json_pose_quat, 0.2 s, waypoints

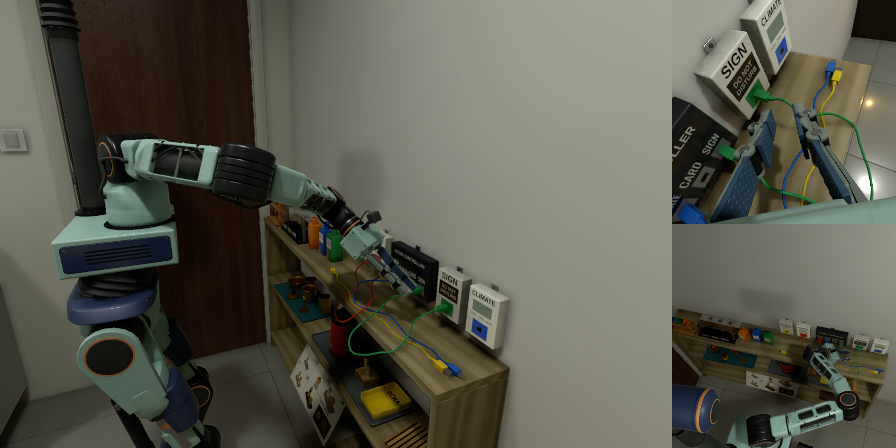R 591 -265 114, 44 -64 -63, -82 -58 1, 25. Base. Camera 113 -924 501, 39 88 -28, 91 -41 0
{"arm": {"position": [0.591, -0.265, 0.114], "rotation": [0.200, 0.803, -0.413, 0.380], "gripper": 0.025}, "base": [0.000, 0.000, 0.000]}

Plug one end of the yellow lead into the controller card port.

{"arm": {"position": [0.584, -0.292, 0.114], "rotation": [0.230, 0.768, -0.474, 0.364]}}
